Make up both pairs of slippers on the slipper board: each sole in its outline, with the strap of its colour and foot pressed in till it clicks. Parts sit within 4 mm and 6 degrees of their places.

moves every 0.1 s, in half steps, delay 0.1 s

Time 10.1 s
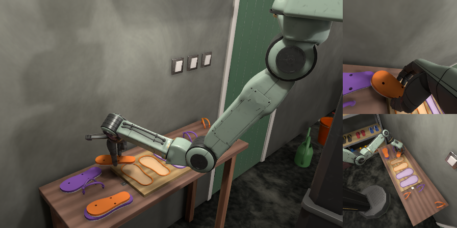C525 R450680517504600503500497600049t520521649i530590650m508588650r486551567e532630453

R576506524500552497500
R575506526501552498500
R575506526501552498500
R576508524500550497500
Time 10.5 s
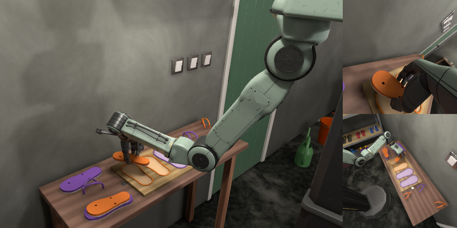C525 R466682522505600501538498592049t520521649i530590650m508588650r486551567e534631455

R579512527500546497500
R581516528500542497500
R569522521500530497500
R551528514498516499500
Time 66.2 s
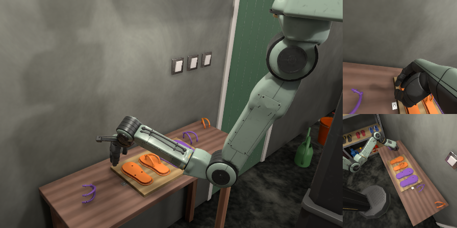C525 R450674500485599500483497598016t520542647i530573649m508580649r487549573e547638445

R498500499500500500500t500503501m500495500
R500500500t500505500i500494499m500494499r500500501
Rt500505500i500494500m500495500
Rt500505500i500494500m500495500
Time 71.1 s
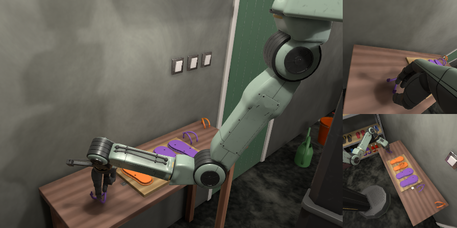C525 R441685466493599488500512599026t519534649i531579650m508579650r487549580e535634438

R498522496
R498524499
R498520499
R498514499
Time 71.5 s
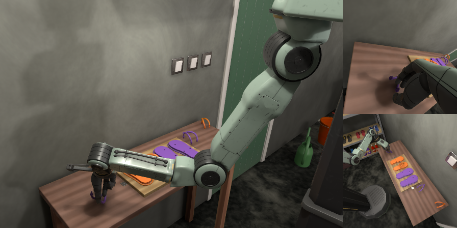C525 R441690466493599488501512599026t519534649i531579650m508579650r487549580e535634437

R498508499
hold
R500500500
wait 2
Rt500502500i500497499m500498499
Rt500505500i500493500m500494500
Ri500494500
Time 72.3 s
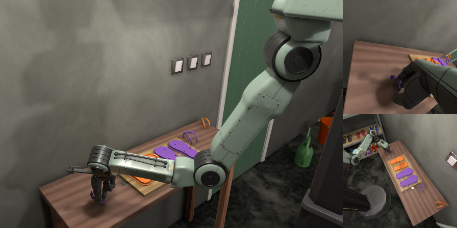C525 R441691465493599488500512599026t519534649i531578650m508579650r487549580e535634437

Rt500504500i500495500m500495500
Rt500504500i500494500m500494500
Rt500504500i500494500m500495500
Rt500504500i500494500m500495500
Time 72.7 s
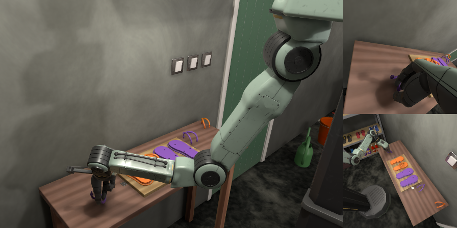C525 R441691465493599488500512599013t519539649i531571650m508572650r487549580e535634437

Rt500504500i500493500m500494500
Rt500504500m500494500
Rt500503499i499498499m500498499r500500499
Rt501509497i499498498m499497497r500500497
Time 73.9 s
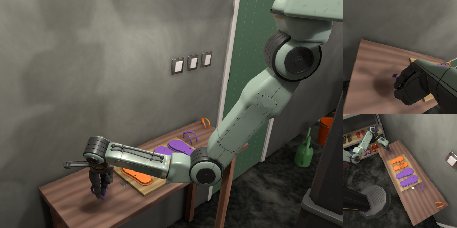C525 R441684465507599485488516598001t520545648i530564650m508566650r487549573e530631438

R493474496494448454500r500501497
R492474494497448453500
R492474491502448454500t500509498m500495498r500501497
R495474491504448454500t500508498
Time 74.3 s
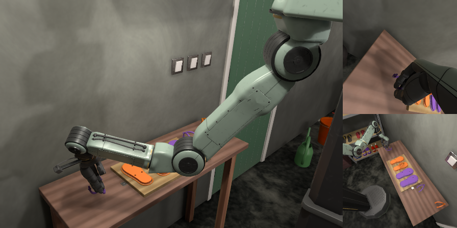C525 R441678464545589491460530587001t520544648i530564650m508566650r487550569e516623439

R495476491506448455500t500509497r500502499
R496478489510448456500t500507498
R499478489515450457500t500509497m499494497
R500478487516448459500t500510497i499495498
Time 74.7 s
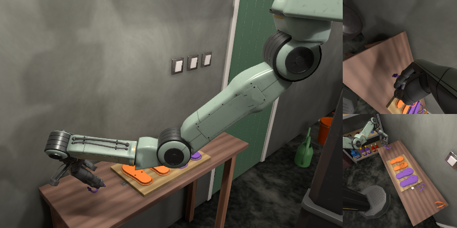C525 R441672464571568518441543568001t520545648i530564650m508566650r487552568e505613435

R502480486518448460500
R503480487520450460500m500493497
R505478488521452463500t500508498i499496499m500494498
R505476491521458468500t500507498i499497499m500495498
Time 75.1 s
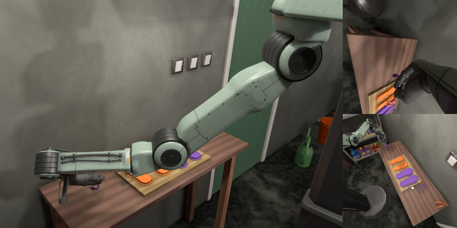C525 R441666462574539555434555550000t519545648i531563650m508566650r487552568e502610427

R506478492515470479500t500508498
R505480494509484489500
R503490500504494495500
R500500500501498498500
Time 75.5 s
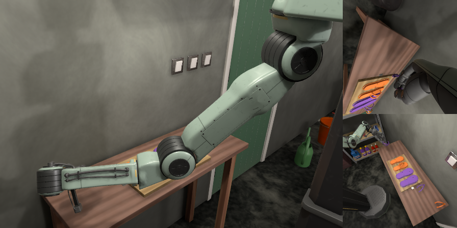C525 R442660461563519575433561541001t519544648i530563650m508566650r487552568e507615423

R500506500
R500504500
hold
hold
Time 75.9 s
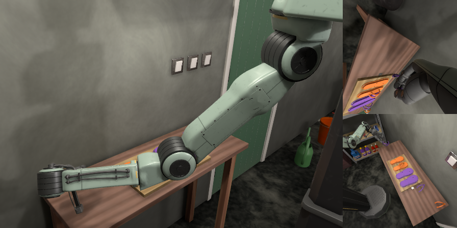C525 R441661462563518576433562541001t519544648i530563650m508566650r487552568e507615423

hold
R500504500
R500514500e500514500
R500530500e500532500
R500542500e500542500
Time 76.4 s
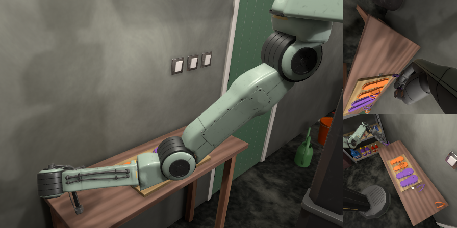C525 R441662462563518576433562541001t519544648i530563650m508566650r487552568e507616423

R500550500e498540499
R500550500e498538499
R500542500e500540500
R500538500e500542500
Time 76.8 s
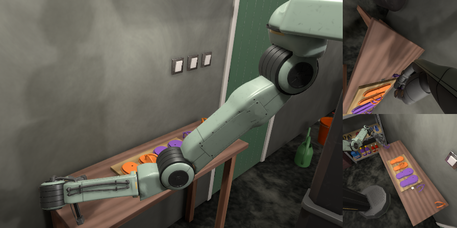C525 R441673462563518576433562541001t519544648i530563650m508566650r487552568e507624423

R500538500e500542500
R502540501e500542500
R500538500e502540501
R500534500e502542501
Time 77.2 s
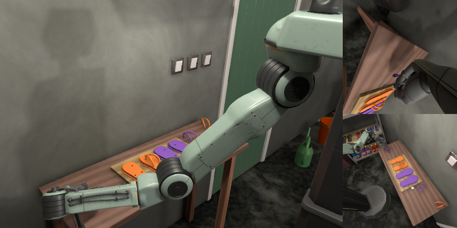C525 R441682462563518576433562541001t519544648i530563650m508566650r487552568e507634423

R500522500e503538500
hold
hold
hold
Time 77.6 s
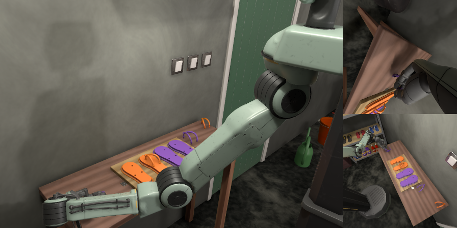C525 R441687462563518576433562541001t519544648i530563650m508566650r487552568e508641423

hold
R500506500
R500512500
R500510500t500509497i500498499m499494497
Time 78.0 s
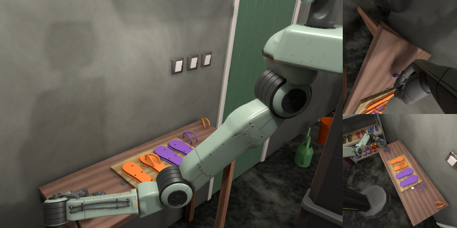C525 R441687462563518576433562541001t519544648i530563650m508566650r487552568e507641423

R500506500
hold
hold
Ri499497499
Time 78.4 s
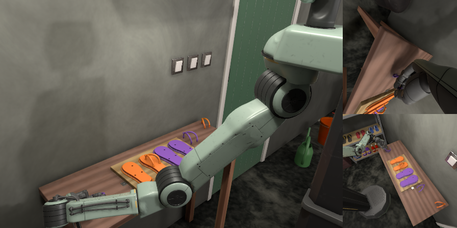C525 R441689461563518576433562541001t519545648i531564650m507565650r487552568e507640423

hold
Rt500507498i499498499m500496498
Rt500502500i500499500m500499500
Rt500499500i500501500m500501500
hold
Ri500501500
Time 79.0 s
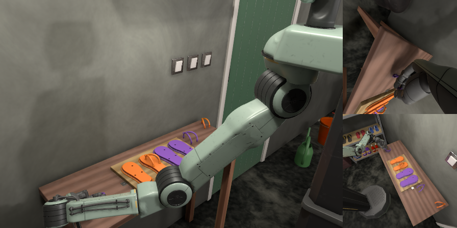C525 R441689462563518576433562541002t519544649i531564650m507566650r487552568e507640423

Rt500499500i500502500m500501500
Rt500497500i500504500m500503500
Rt500493500i500510500m500509500r500498503
Rt500490500i500513500m500512500r500499506
Rt500490500i500512500m500511500r500499506
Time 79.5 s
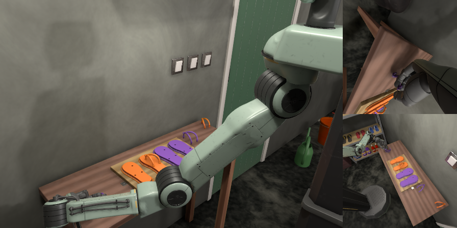C525 R441689462563518576433562541014t519539648i531571650m507572650r487551569e507640423

Rt500494500m501506500r500499507
Rt500498500r500499505
Rr500498505
R495494493
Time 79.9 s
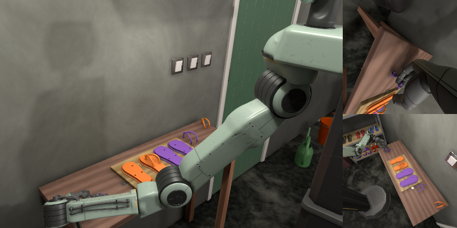C525 R441689462563518576433562541030t519531648i531581650m508581650r487550577e507640423

R489490485r500499502
R483486480
R483486480
R486488483
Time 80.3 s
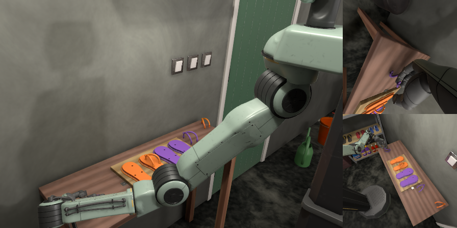C525 R439687458563518576433562541030t519531649i531581650m508581650r487548580e504637421

R492492488
R495494493
R497498497
hold
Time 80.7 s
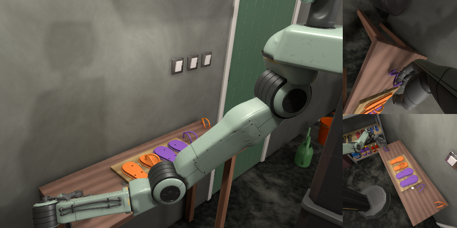C525 R437685456563518576433562541030t519531649i531581650m508581650r487548580e502634420

hold
hold
hold
R497502503
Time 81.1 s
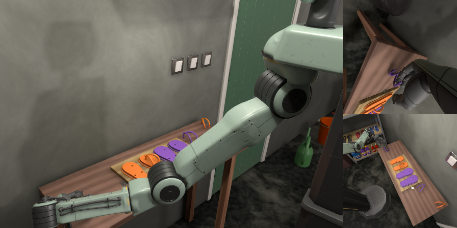C525 R437685456563518576433562541030t519531649i531581650m508581650r487548580e501634420

R493506505
R491506505
R487504503
R484500500
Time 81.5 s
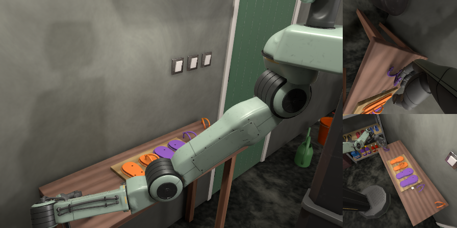C525 R435686457563518576433562541030t519531649i531581650m508581650r487548580e499631420

R482496493
R480490486
R481486482
R486486483
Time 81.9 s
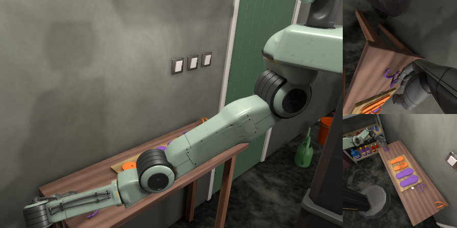C525 R431685455563518576433562541030t519531649i531581650m508581650r487548580e493623418

R491486490
R495492496
R498498499
hold
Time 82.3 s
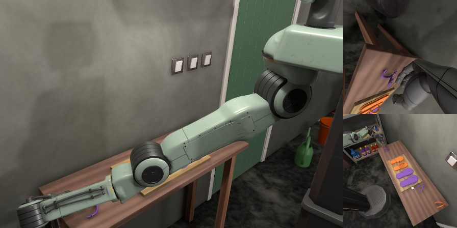C525 R430682453563518576433562541030t519531649i531581650m508581650r487548580e489616416

hold
R497492500499500502500t500501500i500499500m500498500
R499482502497500503500m500499500
R503482503494500508500t501504499m500498499r500500499
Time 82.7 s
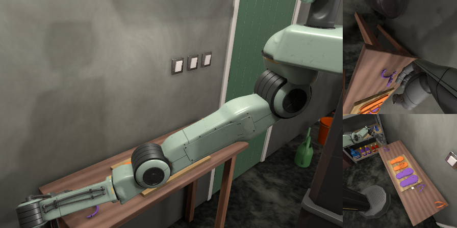C525 R429681453563519575432561541029t519532649i531580650m508580650r487548580e490617416

R506488502491500514500t500501500i500499500m500498500r500500501
R506490502491500514500m500499500r500500501
R504492501491500514500t500504500i499498500m500498500r500500499
R503492503490500515500t500501500i500499500r500500499
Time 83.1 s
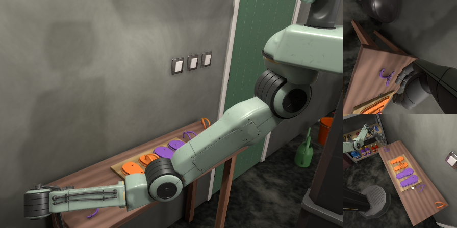C525 R430679453560531574426557536026t519533648i531579650m508578650r487548580e499631419

R505492504489500517500m500499500
R508492506485500521500t500504499i500497499m500497499r500500499
R511492509484500526500t500499500i500501500m500501500r500500501
R511492509483500527500t500503500i500499500m500499500r500500499
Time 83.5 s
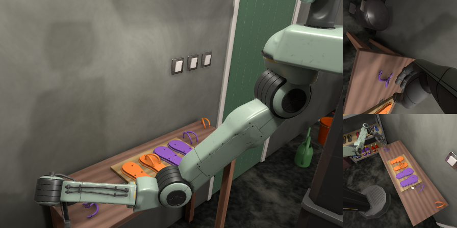C525 R431678454554547570418549530021t520537648i531577649m508576649r487548579e507640422

R512492507479500529500t501507498i500497499m500497499r500501497
R515494510476500532500t501511498i499494499m499495499r500500496
R515496513473500535500t500497501i500501501m500501501r500500502
R517496514470500540500t499493502i500502501
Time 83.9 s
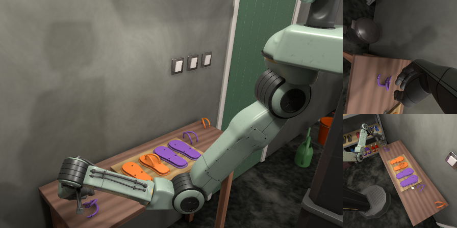C525 R433678455539570560408532523010t520544646i530574649m508573648r487549576e518650427

R520496517467500543500
R522498518467500543500
R520498517466500544500
R520500517464498543500
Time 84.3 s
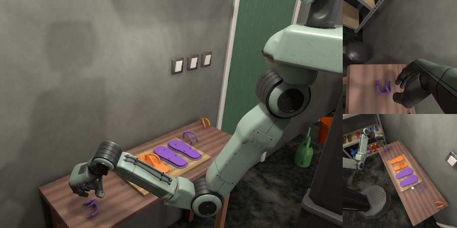C525 R436678458512591539402505517022t519536649i530577650m508576650r487549580e534659434

R523504516463498542500
R520508517463500542500
R520510517463500542500
R518512515463500542500
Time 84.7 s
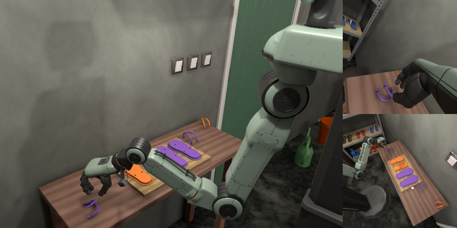C525 R439679460480597512404478519022t519536649i530577650m508576650r487549580e554666439

R517514514463500542500
R515516513465498539500
R514520512472500531500
R508522509481500520500
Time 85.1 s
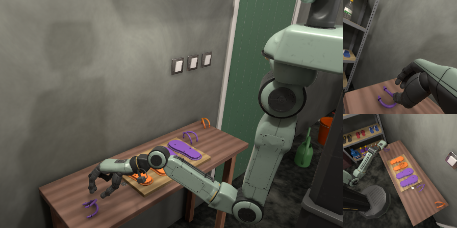C525 R442681462453587486414457527022t519536649i530577650m508577650r487549580e572668437

R503518505488500511500
R502512501495500506500
R500508500
hold
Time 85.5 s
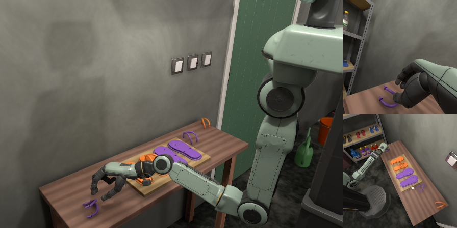C525 R442684462445581479418452530022t519536649i530577650m508577650r487549580e576669435

R500502500
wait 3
R500504497
R498510496502500501500
R493516496
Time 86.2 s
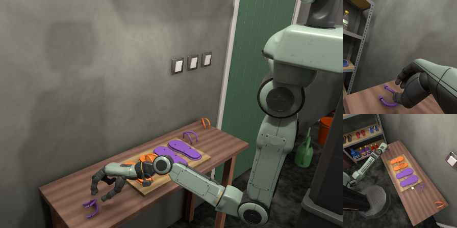C525 R442684462446581480417452530022t519536649i530577650m508577650r487549580e576669435

R488520495
R487520494
R488516495
R493510496
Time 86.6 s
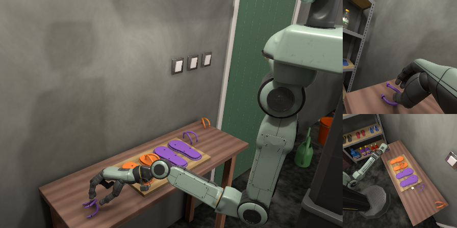C525 R440688461445581480418452530022t519536649i530577650m508577650r487549580e576669435

R496506499
R497504500
hold
hold
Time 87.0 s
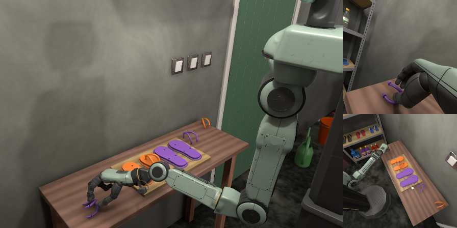C525 R439690461445581480418452530022t519536649i530577650m508577650r487549580e575669436

Rt500502500i500499500m500498500
Rt500505500i500496500m500494500
Rt500505500
Rt500505500i500496500m500494500
Rt500504500i500496500m500494500
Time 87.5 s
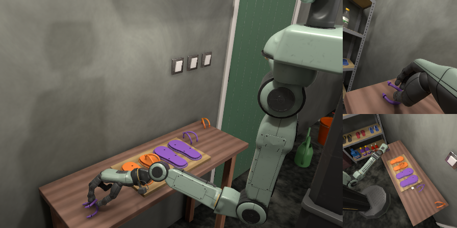C525 R438690461445581480418452530013t519540649i530573650m508571650r487549580e575669436

Rt500504500i500496500m500494500
Rt500504500i500495500m500499499
Rt500499500i500495500
Ri500495500
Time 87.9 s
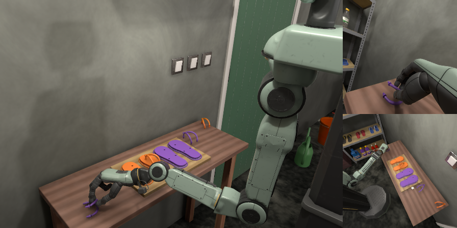C525 R438690461445581480418452530007t520542649i531569650m509568651r487549580e575669436

Rt500506498i500499499m499495499r500500499
Rt501513496i499498498m499493498r500500497
Rt501517495i499497498m499492497r500500496
R500498500t501514496
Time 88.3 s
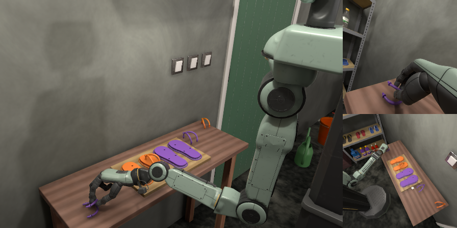C525 R438690461445581480418452530005t520543649i531568650m508567650r487549578e575669436

R500492500i499495498r500500497
R500486500m500492497r500500497
R500482500i499494498r500500497
R500484500r500500497
